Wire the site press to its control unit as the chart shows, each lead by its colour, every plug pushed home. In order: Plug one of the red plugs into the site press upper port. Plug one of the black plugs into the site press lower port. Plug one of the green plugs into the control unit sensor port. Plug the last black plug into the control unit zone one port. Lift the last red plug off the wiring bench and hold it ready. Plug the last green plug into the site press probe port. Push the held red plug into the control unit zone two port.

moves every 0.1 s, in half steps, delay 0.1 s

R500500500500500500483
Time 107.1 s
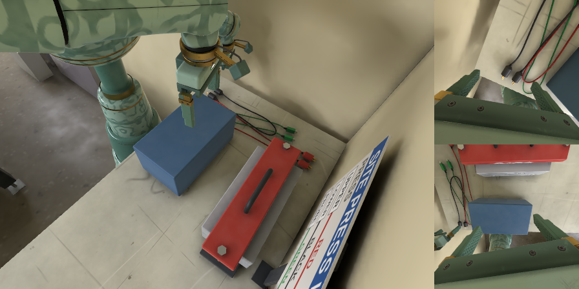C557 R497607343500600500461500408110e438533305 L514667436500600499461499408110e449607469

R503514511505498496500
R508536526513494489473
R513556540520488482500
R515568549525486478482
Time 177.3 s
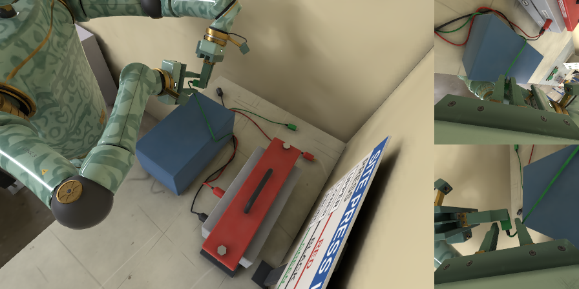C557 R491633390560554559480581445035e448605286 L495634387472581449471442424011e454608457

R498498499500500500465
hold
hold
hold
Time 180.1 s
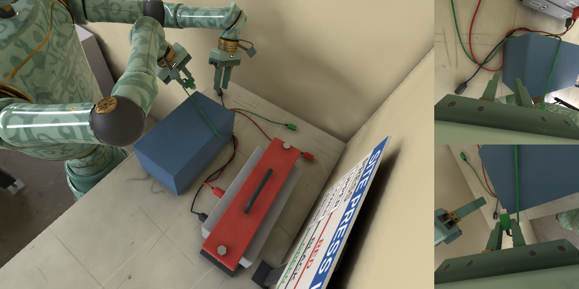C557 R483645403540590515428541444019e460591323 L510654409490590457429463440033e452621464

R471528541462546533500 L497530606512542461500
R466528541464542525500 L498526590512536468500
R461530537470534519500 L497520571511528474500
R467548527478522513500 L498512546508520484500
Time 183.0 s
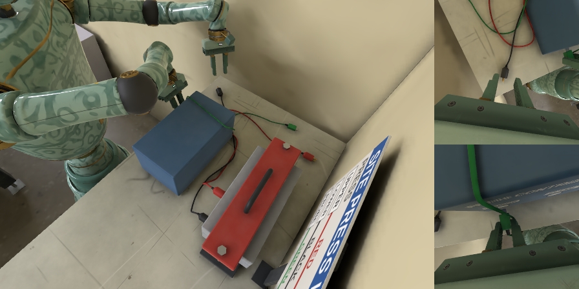C557 R474679401526594480439500421019e461600345 L510663437509594467404500471033e443632485

R508504491
R508502491
R508502491
R512502488
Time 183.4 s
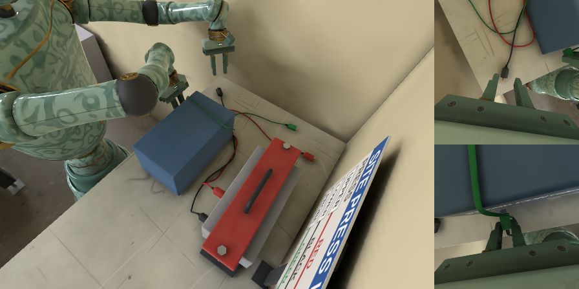C557 R475679400526595480439500420019e461601344 L510663437509594467404500471033e443632485

R515502486
R519502484
R523502481
R527504479
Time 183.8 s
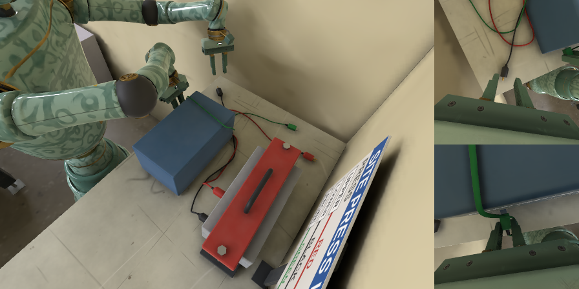C557 R475679400524595481440500420019e461601343 L510663438510594467404500471033e443632486

R529504478
hold
R505502496500500500500
hold
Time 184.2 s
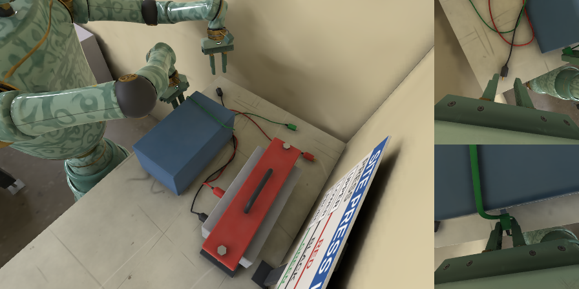C557 R475679400523596482440499420019e461601342 L509663438510594467404500471033e443632486

R503502495
hold
hold
hold
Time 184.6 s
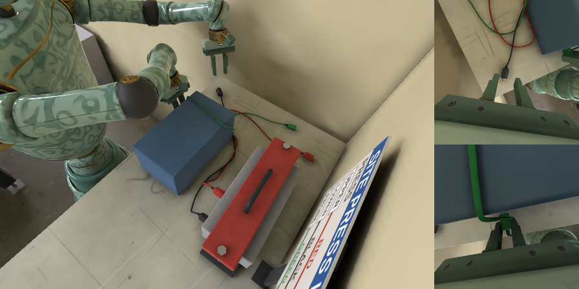C557 R476679400523596482440499420019e461601342 L510663437509594467404500472033e443632485

R498500499
R495500501
hold
R493498503
hold
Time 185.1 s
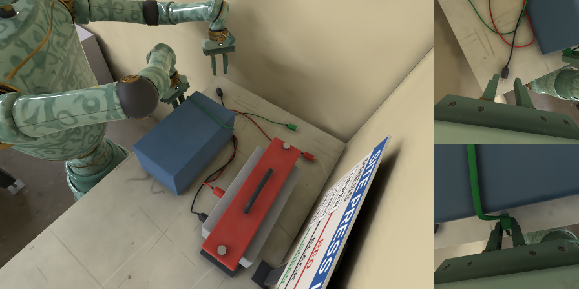C557 R476679400524595481440499420019e461601343 L510663437509594467404500471033e443632485

hold
hold
R489504507499500497500
R480506514499502495500
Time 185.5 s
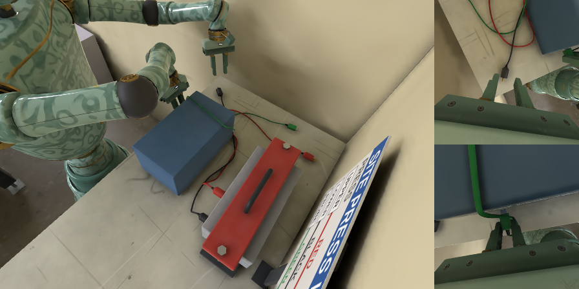C557 R475679400524595481440500420019e461601344 L510663437509594467404500471033e443632485

R481504512499502495500
R491506504
hold
hold
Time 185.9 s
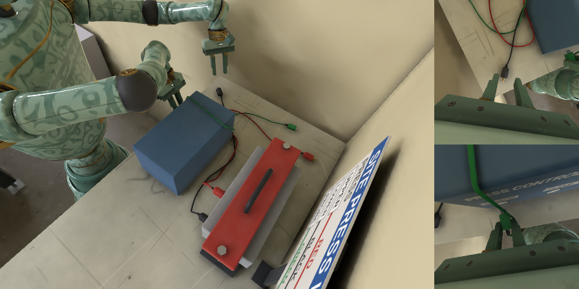C557 R473679402527594480439501421019e461600346 L510663437509594467404500471033e443632485

hold
hold
hold
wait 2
R503506495498500499500
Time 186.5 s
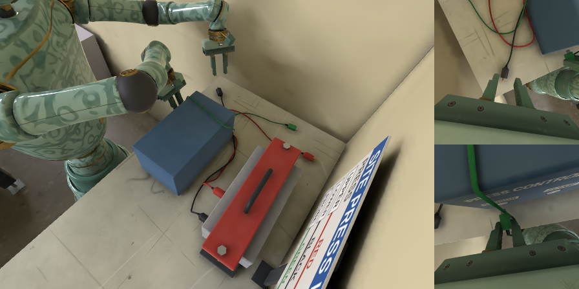C557 R473679402527594480439501421019e461600346 L510663437509594467404500471033e443632485

R509506489497500498500
R512506488
R511504490
R510502492
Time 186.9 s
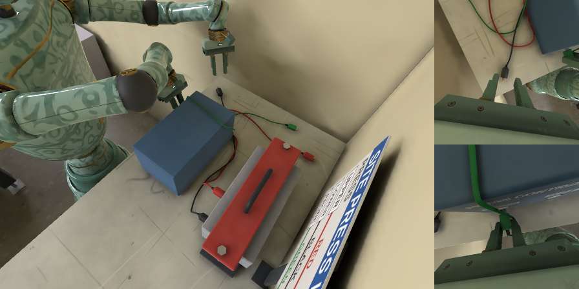C557 R475679400528593478439500421019e461600346 L510663437509594467404500471033e443633485

R507502492
R506500494
hold
hold
hold
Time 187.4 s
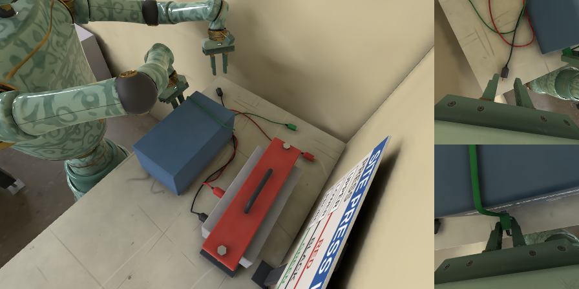C557 R476680400528594479439500420019e461600345 L510663437509594467404500471033e443632485

hold
R497500501
R490500506
R481500512
R480500514
R485502510
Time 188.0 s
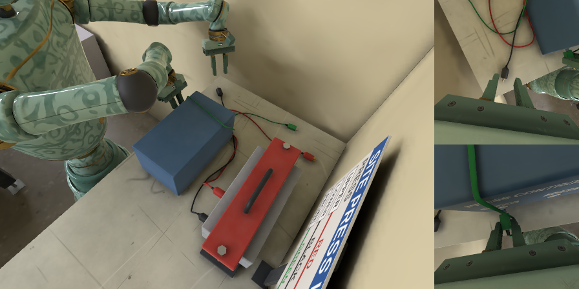C557 R474679401529593478439500421019e461600347 L510663437509594467404500471033e443632485

hold
R496506500502500501500
hold
hold
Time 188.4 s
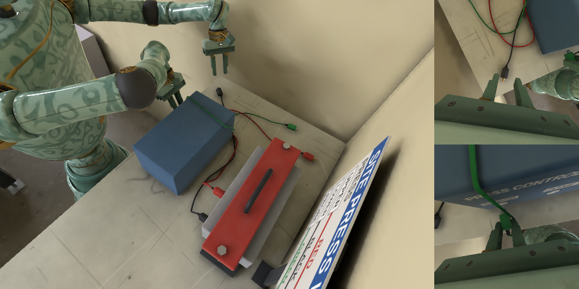C557 R473679402529593478439500420019e460599348 L510663437509594467404500471033e443632485

hold
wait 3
R499506497
R506506494
R509506489
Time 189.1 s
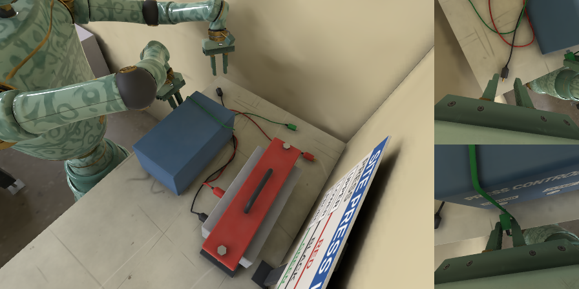C557 R473679402529593478439500420019e460599348 L510663437509594467404500471033e443632485

R509504489
hold
R501502498
hold
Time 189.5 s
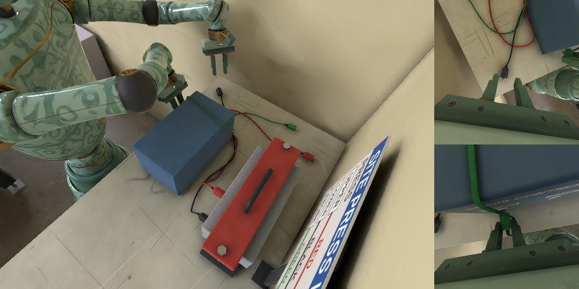C557 R475679400529593478439500421019e461600346 L510663437509594467404500471033e443632485

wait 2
R498504499
R500506500
R501506498
R502506497
R504504493
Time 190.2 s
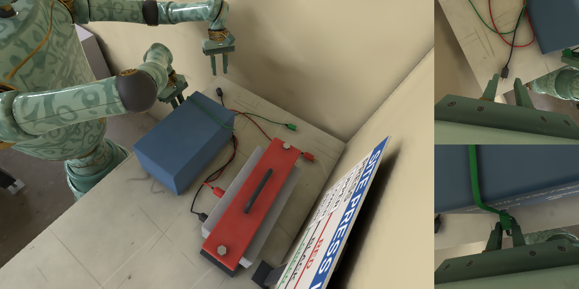C557 R475680400529593478439500420019e461600346 L510663437509594467404500471033e443632485

R504504493
R506504494
R505504496500502500500
hold
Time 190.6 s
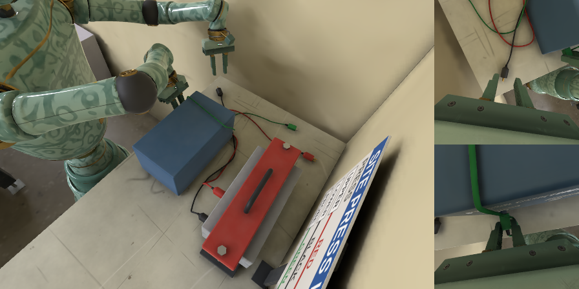C557 R476680400528593478440500420019e461600345 L510663437509594467404500471033e443632485

hold
R506504494
R510504492
R511504490
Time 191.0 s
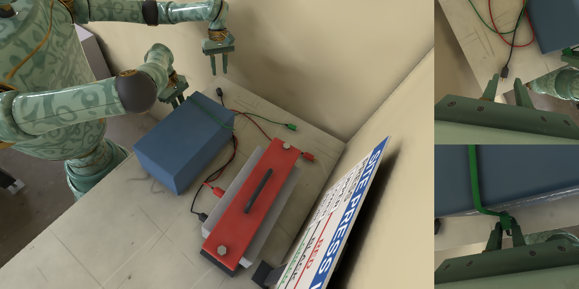C557 R476680400528593478439500421019e461600345 L510663437509594467404500471033e443632485

R513504489
R514504488
R518504485
R521504485
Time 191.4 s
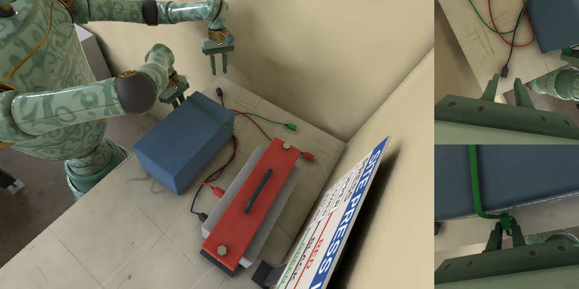C557 R477680399528594479439500421019e461600344 L510663437510594467404500471033e443632485

R517504487
R518504485
hold
R517504487
R512504491
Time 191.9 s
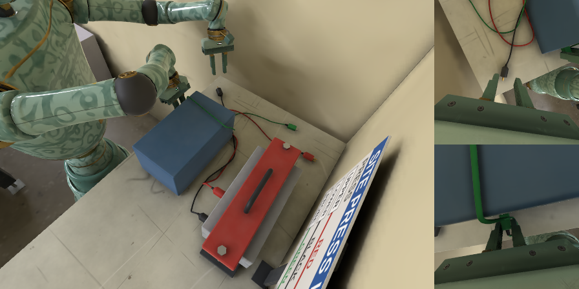C557 R477680399527594479439500420019e461600344 L510663438510594467404500471033e443632485

R509504493
R505504496
R502504497
R498504499
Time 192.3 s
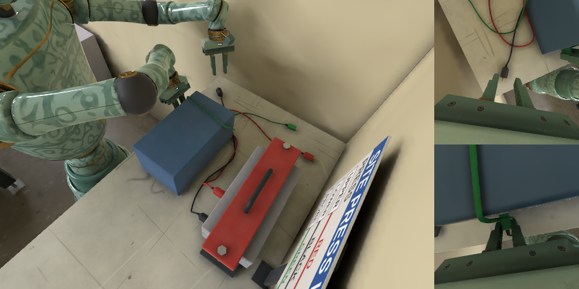C557 R477680399528594478439500421019e461600344 L510663437509594467404500471033e443632485

hold
R497504501
hold
hold
R500500500500500500500
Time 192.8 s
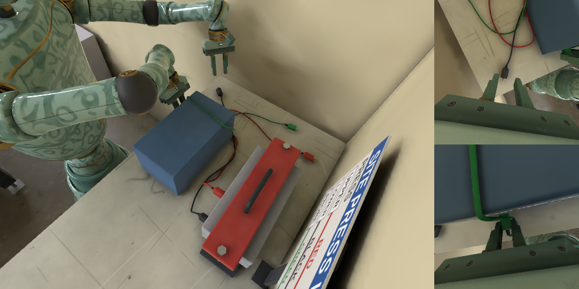C557 R477680399529593478439500421019e461600345 L510663437509594467404500471033e443632485

hold
hold
hold
R500500500500500500500
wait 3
R500500500500500500511 L497510505524502507500
L496524511546502513500
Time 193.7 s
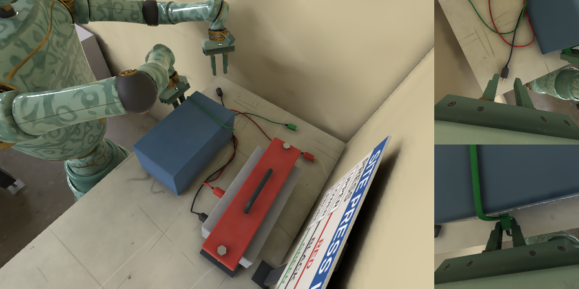C557 R477680399529593477439500421019e461599345 L510663437509594468404500471033e443632485

L497540505540502510500
R496496500502500501500 L498556499523502504500
R486468508503498502500 L498558499
R476436516 L500548500
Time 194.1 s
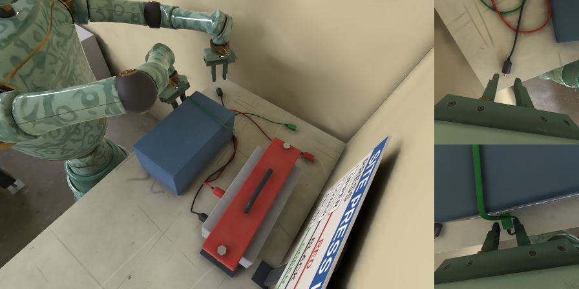C557 R477679399529593478439500421030e461599346 L510673438502600492404500473033e447630478

R468404523 L499526497500500500500
R463388522
R471388499 L498500499
R483400469499500502500
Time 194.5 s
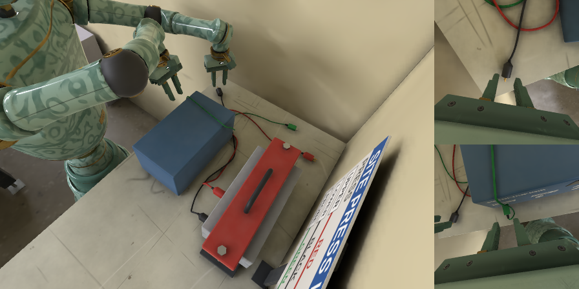C557 R470656403529593479440501420030e457584345 L510678438502600492404500473033e446633477

R502426434501494505500
R518448415507484509500e498478387
R522462420513466513500
R516466438521448515500
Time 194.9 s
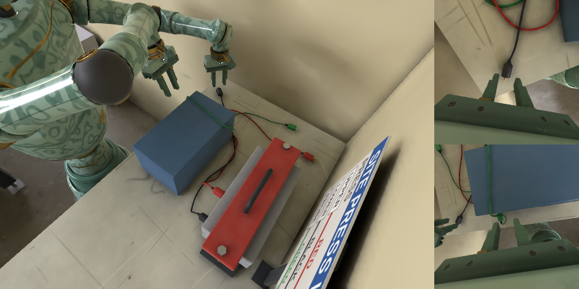C557 R472644390527595485446502416030e456577331 L510678438502600492404500473033e446634477

R511466451524440514500
R511462455527440514500
R512460456527440509500
R512462453530440504500
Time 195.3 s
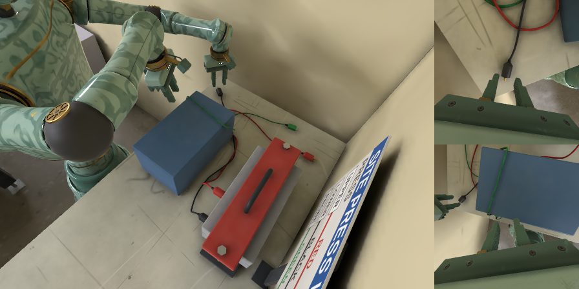C557 R474637379518598513485515402030e452581305 L510678438502600492404500473033e446633477

R510464457528446500500
R510470464524454498500
R505480480515472498500 L499498502
hold
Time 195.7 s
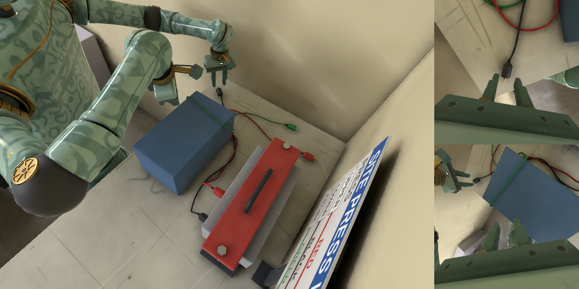C557 R477630371510593536521534408030e445587287 L510678438502600492404500473033e446633477

R499498502500498500500
R499500502
hold
hold
hold
